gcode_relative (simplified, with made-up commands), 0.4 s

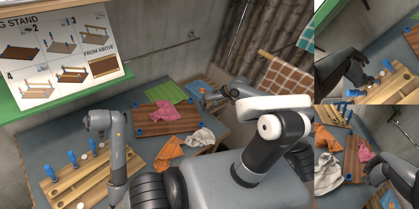R 558 -205 935, 1 0 -100, 53 85 1, 10, tips 17 33 124, 25 60 125, 6 60 125, -14 60 121. L 476 365 978, 1 0 -100, -93 -38 -1, 45, tips 17 -16 123, 26 -78 124, 6 -78 125, -15 -79 121. Base. Camera -116 283 1730, 67 -20 -71, -23 -97 7

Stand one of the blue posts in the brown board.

T1 G91 G1 X0.0 Y0.0 Z0.0 A0.0 B0.0 C0.0 S11.0
T2 G91 G1 X-3.8 Y31.4 Z-6.6 A0.0 B0.0 C0.0 S46.1
